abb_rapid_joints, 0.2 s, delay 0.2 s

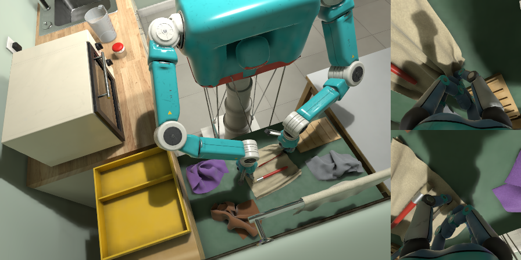R joints 60 26 -93 86 63 -64 -111, 385 -104 768, 0 0 -100, -99 -16 0, 27, tips 0 -20 123, -17 0 78, 0 20 123, 11 0 101. L joints 30 20 -61 95 35 -90 79, 333 97 768, 1 1 -100, -97 -22 -1, 0, tips 0 3 120, -18 0 77, 0 -10 123, 11 0 98. Torso joints 539. Base. Camera 670 -264 1773, -48 0 -88, 25 96 -14
T_ROB_R: MoveAbsJ [59.9,26.5,-92.7,85.7,63.5,-63.7,-110.6], vmax, fine, tool0;
T_ROB_R: g_MoveTo 26.9;
T_ROB_R: Set_thumb [0.0,-20.2,123.1];
T_ROB_R: Set_index [-17.2,0.0,78.5];
T_ROB_R: Set_middle [0.0,20.1,123.1];
T_ROB_R: Set_ring [10.8,0.0,101.4];
T_ROB_L: MoveAbsJ [30.5,20.5,-61.0,94.9,35.3,-90.4,79.5], vmax, fine, tool0;
T_ROB_L: g_MoveTo 0.0;
T_ROB_L: Set_thumb [0.0,2.8,119.7];
T_ROB_L: Set_index [-17.5,0.0,77.0];
T_ROB_L: Set_middle [0.0,-9.8,122.9];
T_ROB_L: Set_ring [11.1,0.0,98.2];
Set_torso [538.7];
Set_base [0.0,0.0,0.0];

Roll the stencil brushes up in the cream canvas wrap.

T_ROB_R: g_MoveTo 0.8;
T_ROB_R: Set_thumb [0.0,-1.2,120.1];
T_ROB_R: Set_index [-17.6,0.0,79.4];
T_ROB_R: Set_middle [0.0,8.1,122.0];
T_ROB_R: Set_ring [13.6,0.0,98.4];
T_ROB_L: Set_thumb [0.0,-1.0,117.7];
T_ROB_L: Set_index [-17.3,0.0,79.2];
T_ROB_L: Set_middle [0.0,-3.2,119.9];
T_ROB_L: Set_ring [15.0,0.0,93.0];
Set_base [0.3,0.0,0.0];
